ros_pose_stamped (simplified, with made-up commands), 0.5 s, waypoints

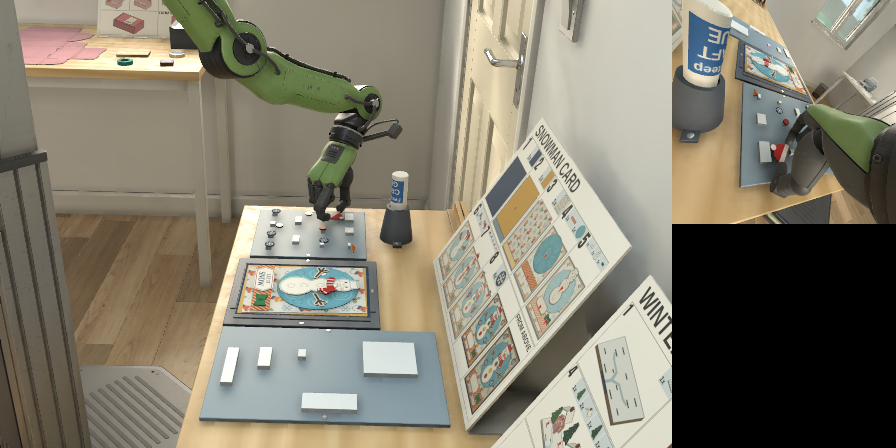R 364 -365 1, -4 -1 -100, -97 -22 4, 19, tips 17 23 107, 17 69 108, 6 45 63, -10 43 56. Base. Camera -565 -1287 645, 64 63 -45, 71 -71 2
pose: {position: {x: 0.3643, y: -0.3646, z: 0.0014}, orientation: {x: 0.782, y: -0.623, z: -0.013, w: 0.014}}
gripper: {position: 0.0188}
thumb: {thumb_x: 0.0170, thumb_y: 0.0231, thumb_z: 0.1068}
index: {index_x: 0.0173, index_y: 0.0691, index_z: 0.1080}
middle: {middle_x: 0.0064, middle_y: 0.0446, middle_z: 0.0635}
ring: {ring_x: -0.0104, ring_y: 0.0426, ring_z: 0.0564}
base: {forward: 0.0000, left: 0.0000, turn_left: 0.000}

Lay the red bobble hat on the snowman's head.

pose: {position: {x: 0.3643, y: -0.3646, z: 0.0214}, orientation: {x: 0.782, y: -0.623, z: -0.013, w: 0.013}}
gripper: {position: 0.0157}
thumb: {thumb_x: 0.0161, thumb_y: 0.0240, thumb_z: 0.1058}
index: {index_x: 0.0181, index_y: 0.0642, index_z: 0.1061}
middle: {middle_x: 0.0063, middle_y: 0.0445, middle_z: 0.0670}
ring: {ring_x: -0.0104, ring_y: 0.0419, ring_z: 0.0595}
